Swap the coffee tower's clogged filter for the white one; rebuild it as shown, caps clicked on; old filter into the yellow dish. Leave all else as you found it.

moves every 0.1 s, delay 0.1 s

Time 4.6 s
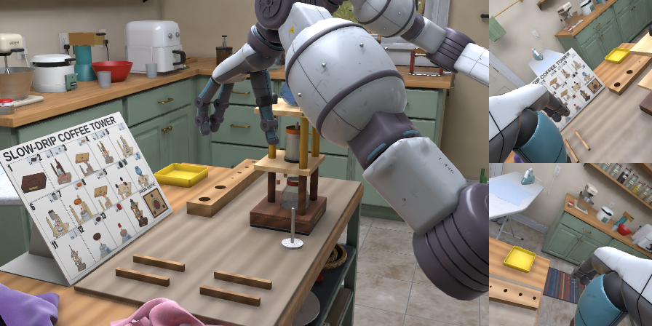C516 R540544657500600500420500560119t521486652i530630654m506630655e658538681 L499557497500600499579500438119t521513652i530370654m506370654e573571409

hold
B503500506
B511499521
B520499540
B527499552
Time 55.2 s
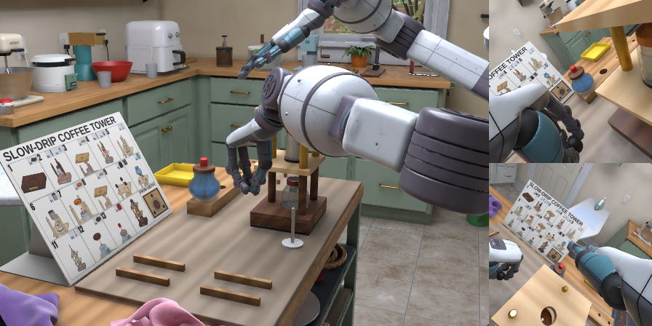C516 R528547578510599497404510526035t572628592i538677620m506689626e613526663 L503601539501600499576499435001t518459651i541433655m508442652e566546414

R480499499501510503500 L489550504t512479493i487522490
R491500500 L493544503500501501500
R498500500 L496537502t513478493i493524490m500503498
R500500501500500501500 L498529501t513478493i489524489m500504498
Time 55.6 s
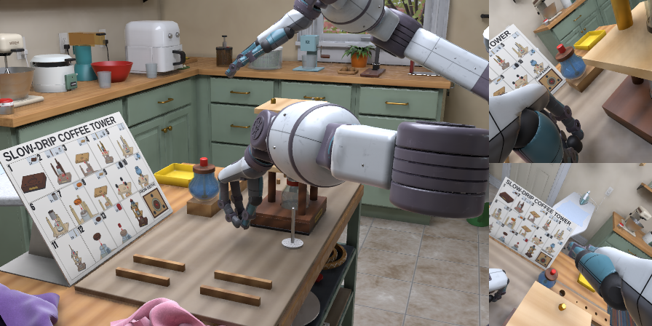C516 R520547577507600497408508537035t572628592i538677620m506689626e609524656 L499621540500600499574499433000t517459652i540433655m507445650e563549417

L500521500t514478493i487524489e498508500
R500500500 L500515500e498508500
L500511500i491524489
Lt514476492i493523489m500502498
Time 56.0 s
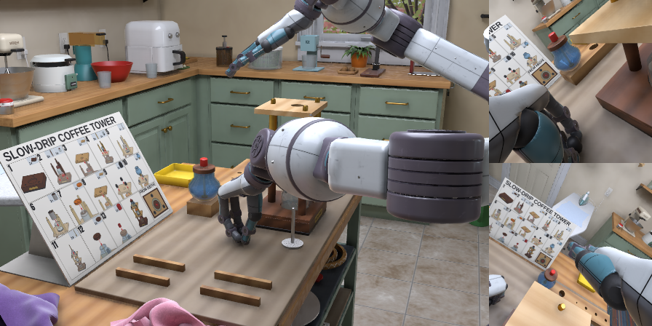C516 R520546577507600497408507537035t572628592i538677620m506689626e609524657 L499629540500600500574500433001t519461652i536431656m507447649e561552417

hold
Lt504475491i495517493
hold
hold
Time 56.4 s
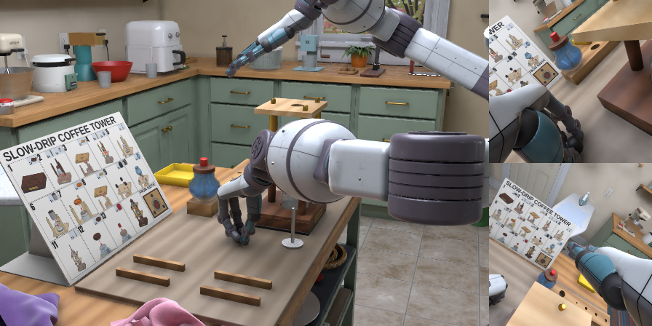C516 R521547577507600497407507537035t572628592i538677620m506689626e609524657 L499629540500600501575501433000t517460652i537432655m508447648e562552417

hold
Lt508477492
R498501500
hold
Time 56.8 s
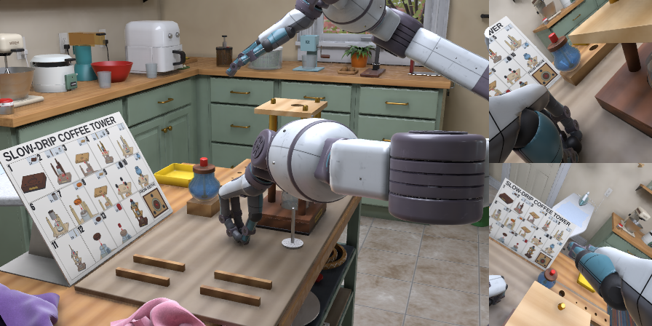C516 R521546577507600497407507537035t572628592i538677620m506689626e609524657 L499629540500600501574501433000t517460652i536431656m508447648e562552417

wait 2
Lt509477493i494518493
Rt501500500
Rt515488507i499493508m501497504
Rt528457527i498479520m501482515
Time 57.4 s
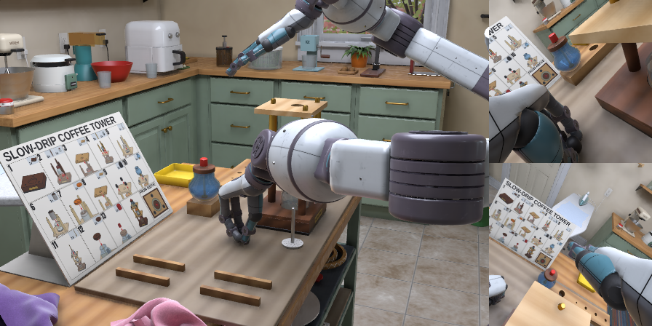C516 R521546577507600497407507537036t575626593i538676621m506689626e609524657 L499629540500600501574501433001t517460652i537431656m508447648e562552417

Rt515421548i497468526m502467523
Rt471394555i497461525m502451523 Lt510476492
Rt430400538m502463515
Rt432431514m501475506
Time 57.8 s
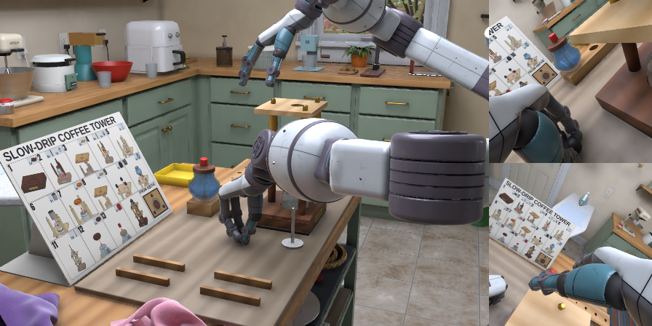C516 R521546577507600497407507537096t565521654i534635651m509641653e609524657 L499629540500600501574501433001t517460652i537431656m508447648e562552417

Rt463465498i500495502m500489501
Rt485486496i500498501 Lm500501499
Rt493495498m500498500
Rt494505500i500492501m500497500 L499505500t506487496i496511496m500501500
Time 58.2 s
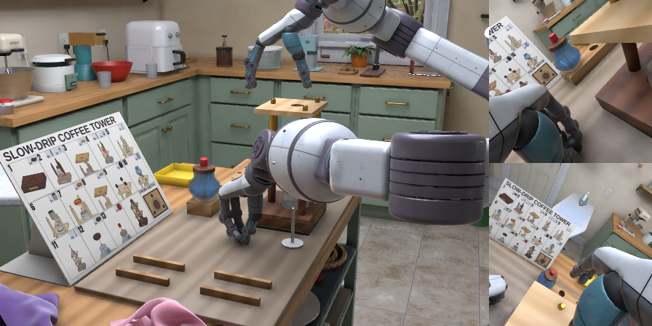C516 R521546577507600497407507537119t524487652i534630653m509630654e609524657 L499629540500600501574501433001t518460652i537431656m508447648e562552417

Rt497510501i500489501m500493500 L499503501t500499500i500501500m500501500
Rt499513501i500488500m500490500 L499502502t500501500i500499500m500499500
Rt500512500i500489500m500489500
Rt500511500i500490500m500489500 Lt500499499i500498500m500497500
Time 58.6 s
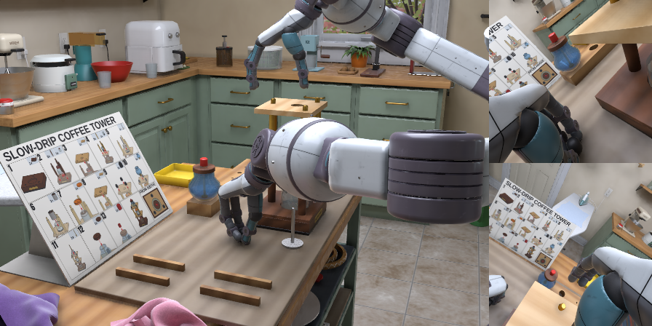C516 R520547577507600497407507537098t521500653i534616654m509620654e609524657 L499629540500600500574500433004t517464652i536431655m508448648e561552418

Rt500506500m500489500 Lt501499499i500497500m500497501
Rt500506500i500494500m500495500 L499499501t501502499i500493500m500493501
Rt500509500 L499493501t503506501i499486500m501482505
Rt500502500i500499500m500499500 L500485500t504510501i499484499m501473505
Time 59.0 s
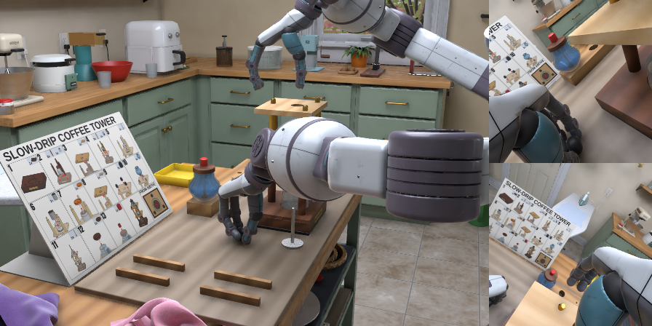C516 R520547577507600497407507537082t521507653i534608654m509611654e609524657 L499629541500600500574500433009t518465652i536427655m508443648e561551418

Ri500499500m500495500 L501477500t503510501i498488499m501476504
Rt500498500 L501476500m501483503
L500480500t501502500
L500488500i499500500
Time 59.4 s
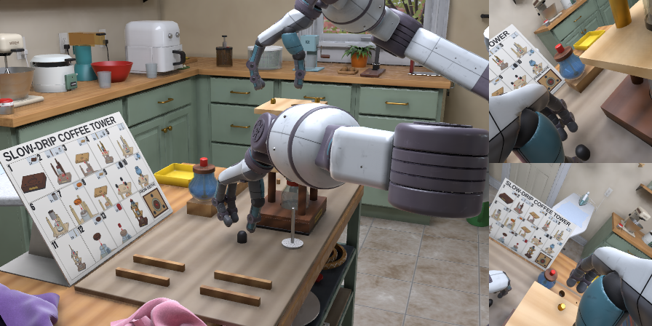C516 R521546577507600497407507537077t521509653i534607654m509607654e609524657 L499619541500600500575500433040t521475653i534413654m509415654e562549417

Lt500498500
Lt500497500
hold
Lt500497500
hold
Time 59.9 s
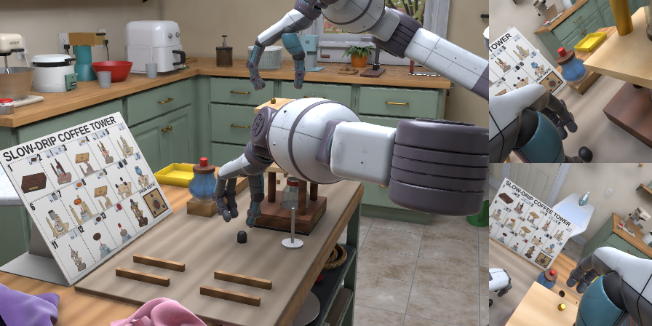C516 R520547577507600497407507537077t521510653i534606654m509607654e609524657 L499618541500600500575500433037t521471653i534413654m509414654e563548417

hold
L500499499
hold
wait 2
R500507500
